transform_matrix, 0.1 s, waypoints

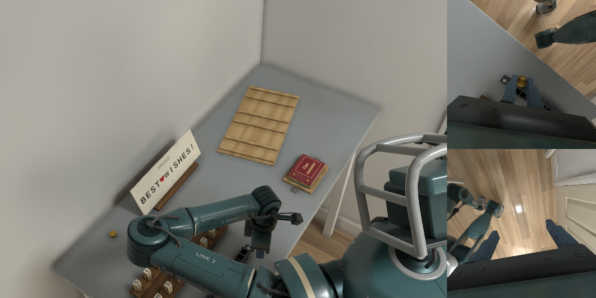R 314 -325 142, 0 0 -100, 61 -79 0, 95. L 317 177 65, -1 0 -100, -89 45 1, 19. Base. Camera -297 473 1155, 66 -21 -72, -30 -95 0
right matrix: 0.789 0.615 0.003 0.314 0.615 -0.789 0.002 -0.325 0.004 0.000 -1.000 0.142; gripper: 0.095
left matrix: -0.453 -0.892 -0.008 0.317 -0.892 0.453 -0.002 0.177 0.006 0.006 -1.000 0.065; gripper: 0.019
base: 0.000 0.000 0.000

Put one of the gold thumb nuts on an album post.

right matrix: 0.791 0.612 0.000 0.314 0.612 -0.791 0.003 -0.325 0.002 -0.002 -1.000 0.142
left matrix: 0.061 -0.998 -0.006 0.434 -0.998 -0.061 0.004 0.082 -0.005 0.006 -1.000 0.083; gripper: 0.000
